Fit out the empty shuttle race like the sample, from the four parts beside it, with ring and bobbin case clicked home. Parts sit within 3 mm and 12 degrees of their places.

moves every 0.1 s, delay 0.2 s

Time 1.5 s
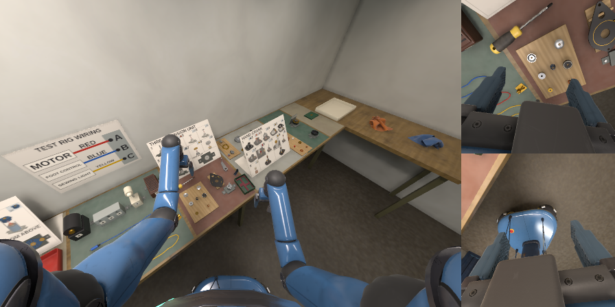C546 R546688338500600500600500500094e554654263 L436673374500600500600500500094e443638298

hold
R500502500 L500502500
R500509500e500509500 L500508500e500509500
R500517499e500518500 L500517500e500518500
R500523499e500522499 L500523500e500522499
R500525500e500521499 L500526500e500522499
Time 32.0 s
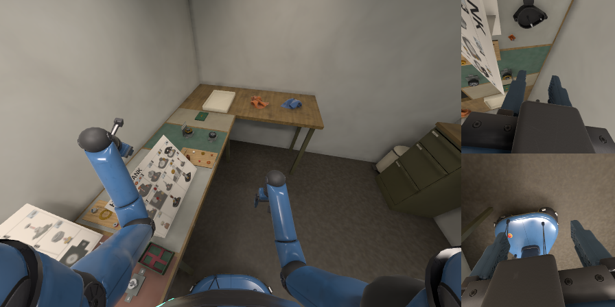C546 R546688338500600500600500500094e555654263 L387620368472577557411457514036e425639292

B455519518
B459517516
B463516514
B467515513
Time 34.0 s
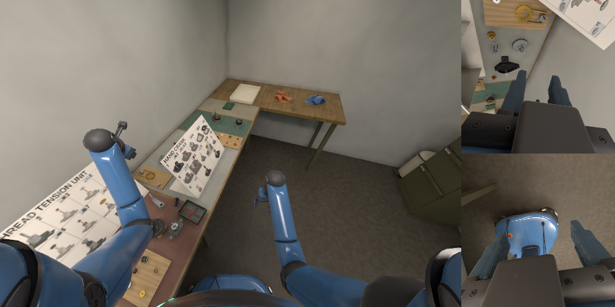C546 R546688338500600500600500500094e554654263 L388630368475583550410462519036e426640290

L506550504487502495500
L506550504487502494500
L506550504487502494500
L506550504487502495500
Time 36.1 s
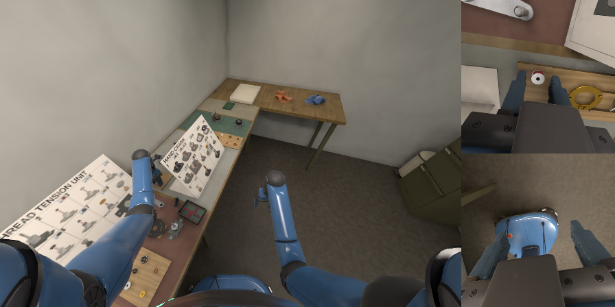C546 R546688338500600500600500500094e554654263 L395696373500600500408500538036e425633299

hold
L500500500501500500464
hold
hold
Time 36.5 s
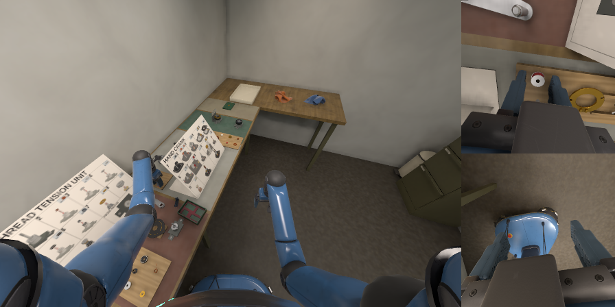C546 R546688338500600500600500500094e554654263 L395696373500600500408500538036e425633299

hold
hold
hold
hold
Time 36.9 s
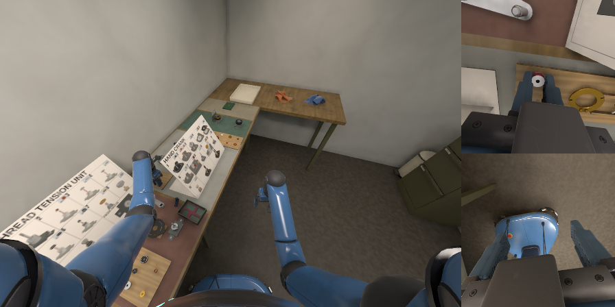C546 R546688338500600500600500500094e554654263 L395696373500600501408500538019e425634299

hold
L500488499
L500474500500500501500
L499462500502499502500
L498453500506499503500
L494450497509500505500
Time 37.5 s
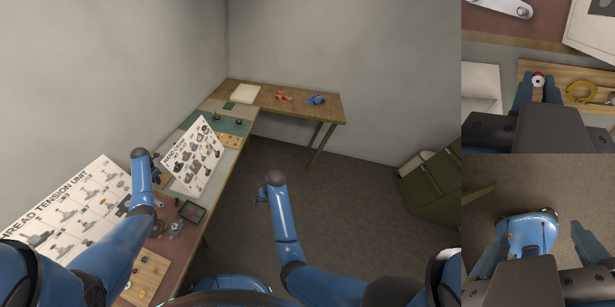C546 R546688338500600500600500500094e554654262 L394686373499600502407498538019e426634298

L490450494512500507500
L487450492513499508500
L485450491513499508500
L485450491512500507500
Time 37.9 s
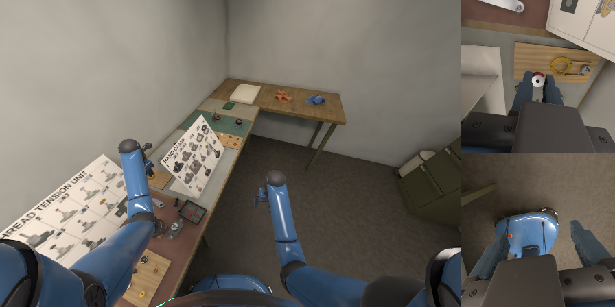C546 R546688338500600500600500500094e554654263 L390664371488597520408482535019e427639292

L486450492512500507500
L486449492513499507500
L485449491513499508500
L486451491513499508500
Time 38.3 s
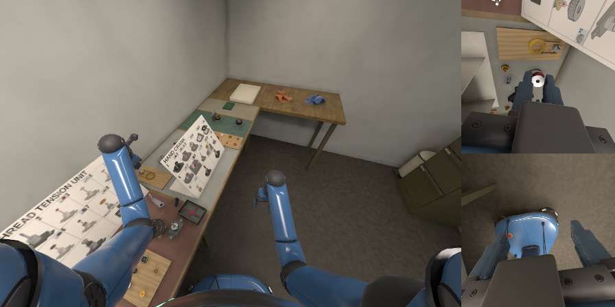C546 R546688338500600500600500500094e554654263 L384641367478590538411465529019e425640290

L487453492513500507500
L489463494511500506500
L493475496508499504500
L497488498504499502500
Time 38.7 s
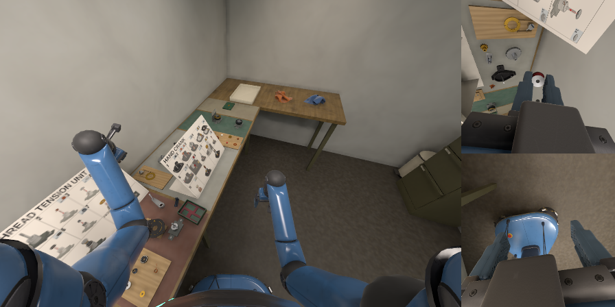C546 R546688338500600500600500500094e554654263 L378621363468578554415451521019e421639290

L499496500
hold
hold
hold
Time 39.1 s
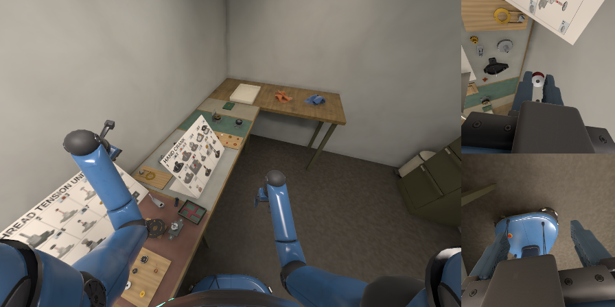C546 R546688338500600500600500500094e554654262 L378618363466575556416449518019e421639290

L500500499 B502499499
B504498499
B506497498
B508497497
B511495496
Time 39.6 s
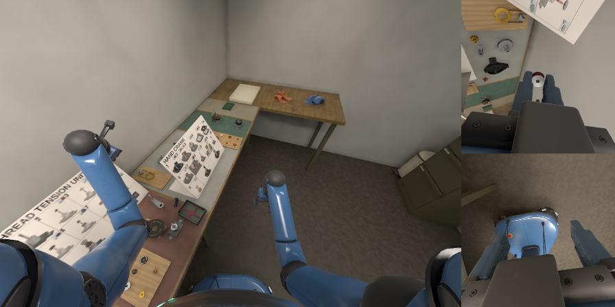C546 R546688338500600500600500500094e555654263 L378618363466575557416449518019e422639291

B513494495
B515493494
B517492493
B519491492
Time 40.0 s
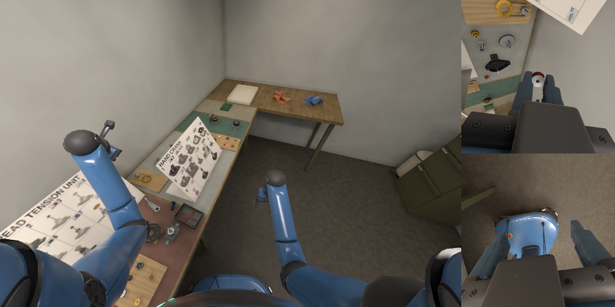C546 R546688338500600500600500500094e555654264 L378618363466575556416449518019e422639291

B521490491
B523490491
B525489490
B527488489
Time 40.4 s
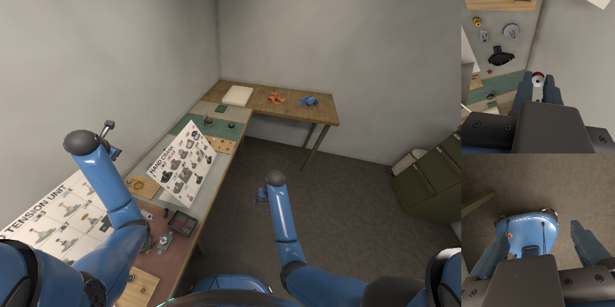C546 R546688338500600500600500500094e555654264 L378618363466575556416449518019e422639292

B528487489
B529486489
B531485488
B533484487
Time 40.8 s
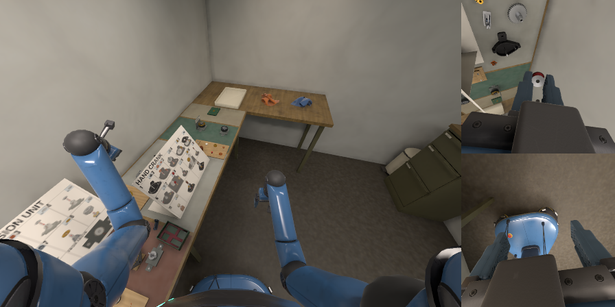C546 R546688338500600500600500500094e556654264 L378618363466575556416449518019e422639292

B534484486
B535484486
B536484486
B536483485
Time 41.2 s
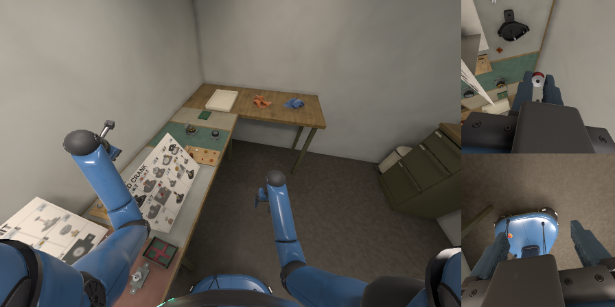C546 R546688338500600500600500500094e555654264 L378618363466575556416449518019e422639292

B537482485
B537482485
B538482485
B538482485
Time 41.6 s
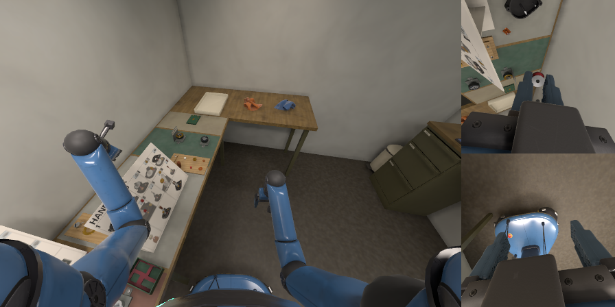C546 R546688338500600500600500500094e556654264 L378618363466575556416449518019e423639292

B539482485
B538482484
B538483485
B538483485
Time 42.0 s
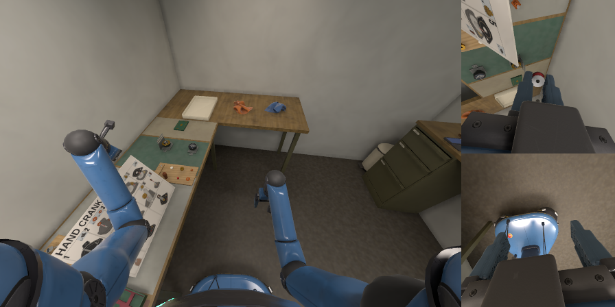C546 R546688338500600500600500500094e556654264 L378618363466575556416449518019e422639292

B537483485
B536483485
B536483486
B535483486
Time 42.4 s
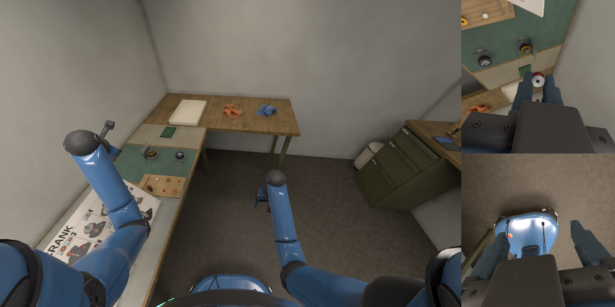C546 R546688338500600500600500500094e556654264 L378618363466575556416449518019e422639292

B533484487
B532485487
B531486488
B530486488
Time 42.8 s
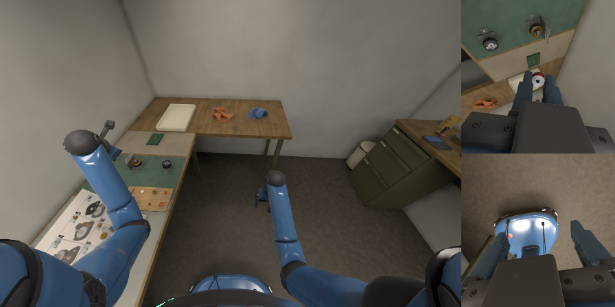C546 R546688338500600500600500500094e555654264 L378618363466575556416449518019e422639291

B528487489
B527488489
B525489490
B523489491
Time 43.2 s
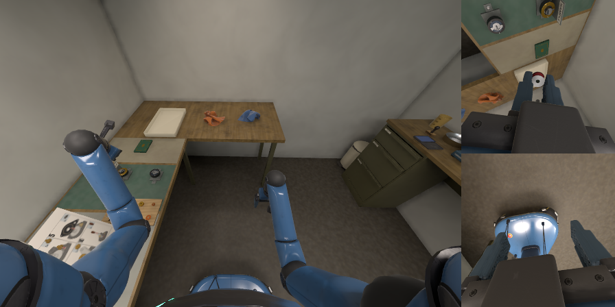C546 R546688338500600500600500500094e555654264 L378618363466575556416449518019e422639291

B521490492
B519491492
B517492493
B515493494
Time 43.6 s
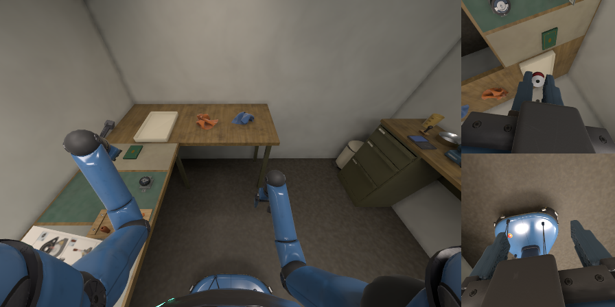C546 R546688338500600500600500500094e555654263 L378618363466575556416449518019e422639291

B512495495
B510496496
B508497497
B506497498
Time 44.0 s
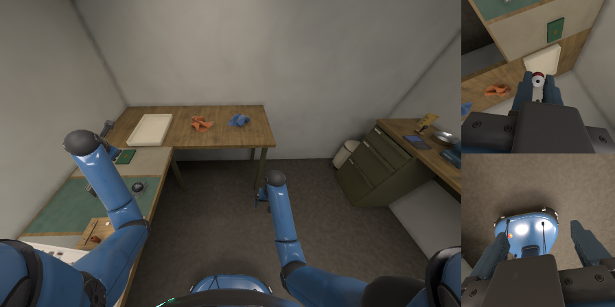C546 R546688338500600500600500500094e554654263 L378618362466575556416449518019e421639290

hold
hold
hold
hold
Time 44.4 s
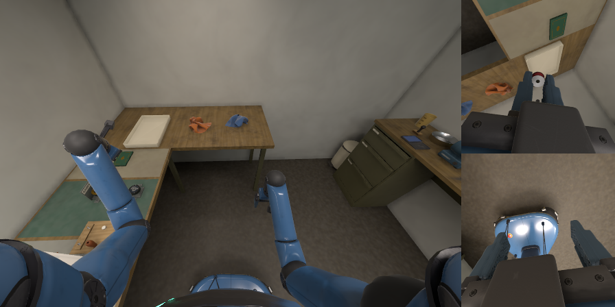C546 R546688338500600500600500500094e554654262 L378618362466575556416449518019e421639289

hold
hold
hold
hold
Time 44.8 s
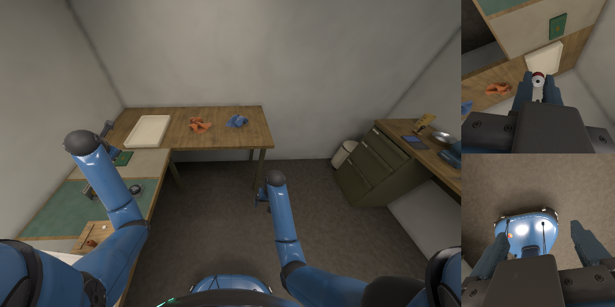C546 R546688338500600500600500500094e555654263 L378618363466575556416449518019e421639290

hold
hold
L498510499496500498500
L495523499492500495500
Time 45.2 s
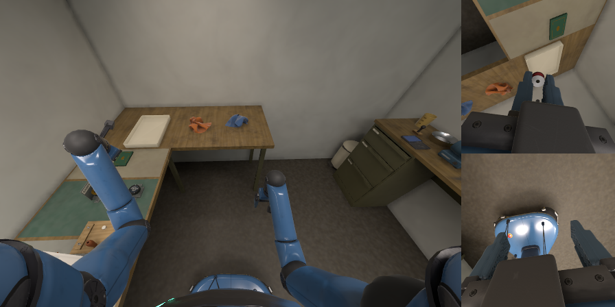C546 R546688338500600500600500500094e554654263 L378618363466575556416449518019e421639290

L493534500490500493500
L491543500488500492500
L490548499486499492500
L490548498485499491500
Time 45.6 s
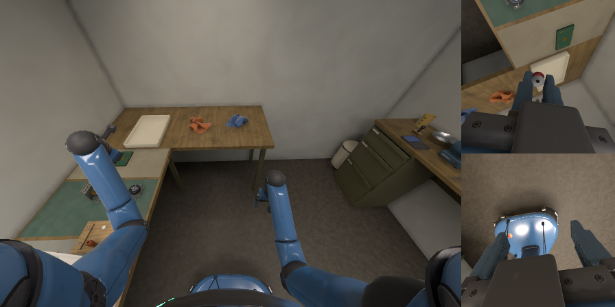C546 R546688338500600500600500500094e554654263 L375630363473584546412459524019e420639289

L491547498484500490500
L491547498483500490500
L491547498484499491500
L490546499485499492500
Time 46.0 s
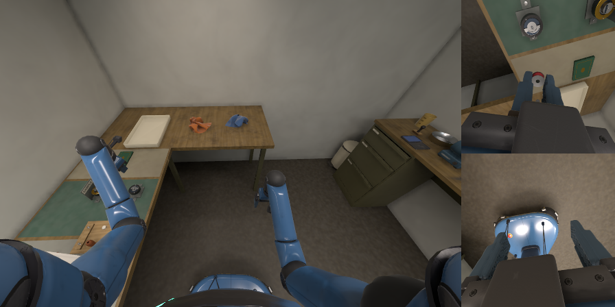C546 R546688338500600500600500500094e554654263 L371652362486596524407479531019e416636291

L491545499488500493500
L492541499492500495500
L495532499496500497500
L497521500
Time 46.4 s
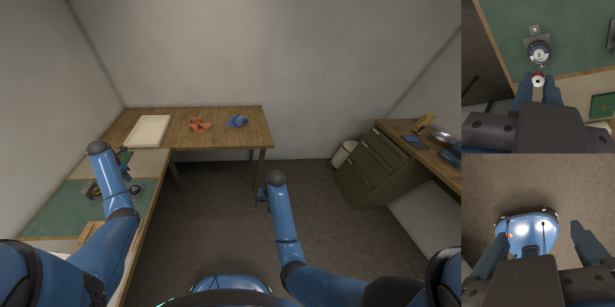C546 R546688338500600500600500500094e554654262 L367672361499600503406498533019e412630295

L499511500
hold
hold
hold
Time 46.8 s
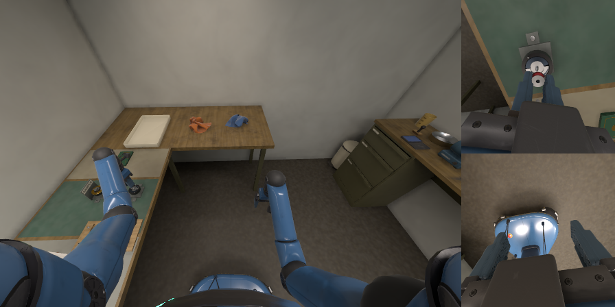C546 R546688338500600500600500500094e554654263 L366681361500600501406500533019e411630296

L501505500499500500500
L502509500
L501509500
L501507499
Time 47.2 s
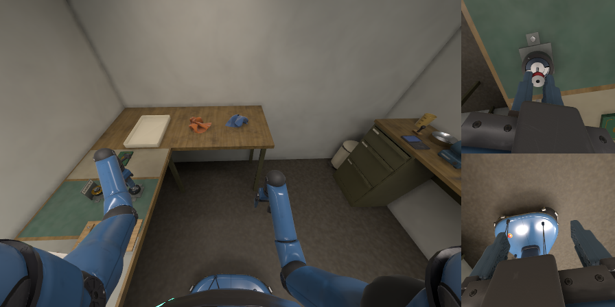C546 R546688338500600500600500500094e554654263 L366683361500600500406500533019e412630296

L500506499
L500506500
L500506500
L500506500
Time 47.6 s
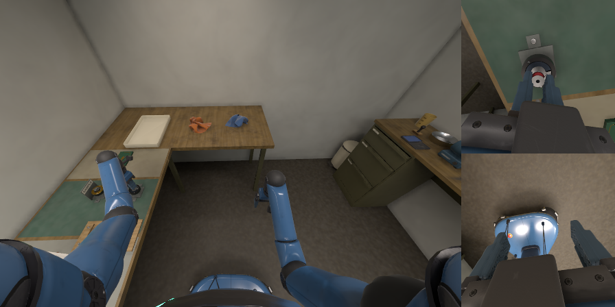C546 R546688338500600500600500500094e554654263 L366686361500600500406500533019e412630296

L500506500
L500505500
L500504500
L500504500
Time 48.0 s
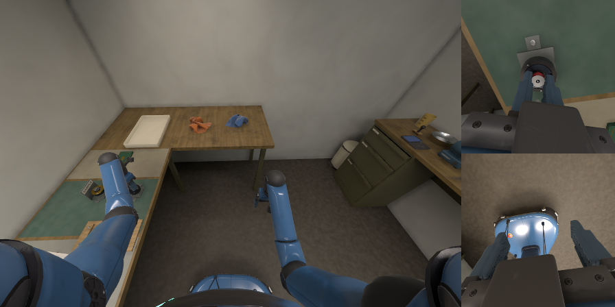C546 R546688338500600500600500500094e554654263 L366689361500600500406500533019e412630296

hold
hold
L500501500500500500510
L500501500500500500508
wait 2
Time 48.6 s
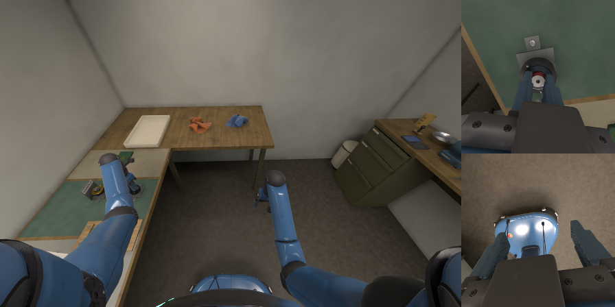C546 R546688338500600500600500500094e554654263 L366689362500600500406500533019e412630296

hold
hold
L500497500
L501487499
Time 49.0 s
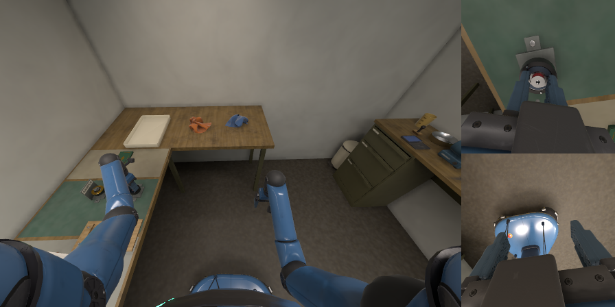C546 R546688338500600500600500500094e554654262 L366690361500600500406500533027e412630296

L500475499501500500540
L499462499503500503540
L498451499506499505540
L498448497510499507540
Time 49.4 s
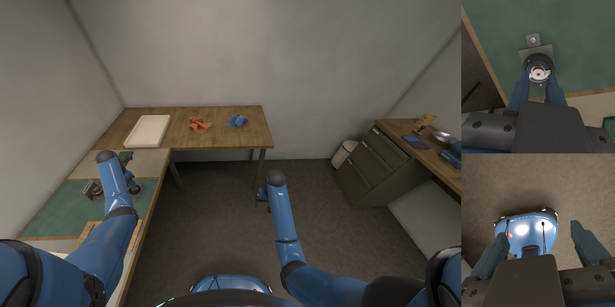C546 R546688338500600500600500500094e554654262 L366679361498600503406497533027e412631295

L497447495512499510540
L496447493513498511540
L495447492513498510538
L495447490513499510500
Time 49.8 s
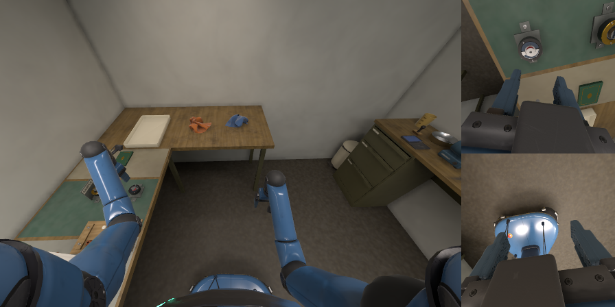C546 R546688338500600500600500500094e554654263 L365656359484597520407478529065e415636290

L495446491514499510500
L496446491514499510500
L496446491513499510500
L495447492513499510500
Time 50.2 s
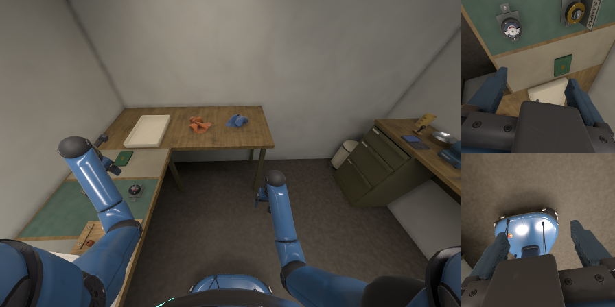C546 R546688338500600500600500500094e554654263 L363632355469587539411459521089e415638287

L496449493513499510500
L497459495511499508500
L498472497509499506500
L499486498
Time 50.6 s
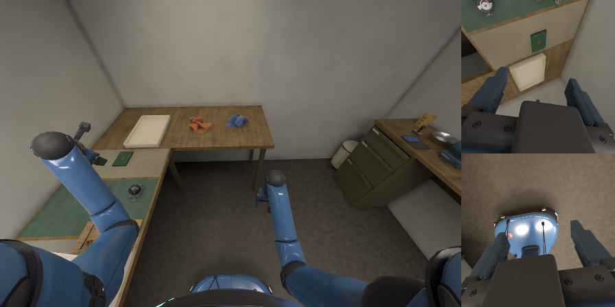C546 R546688338500600500600500500094e554654263 L361610352457572554418443510089e412636288

L499496499501500501500
hold
hold
hold
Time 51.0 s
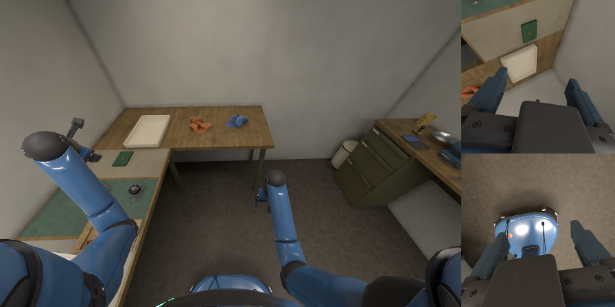C546 R546688338500600500600500500094e554654263 L361606352454569557420441507089e412636288

B497501501
B491504503
B484507505
B478509506
B472511508
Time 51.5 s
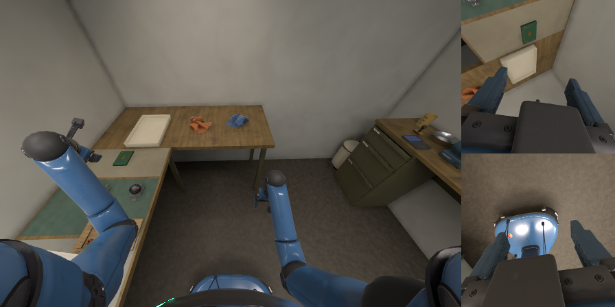C547 R546689337499600500600501500094e553654260 L361607351454569556420440508089e411636285

B467513510
L500499498 B462515511
B458517512
B454519514
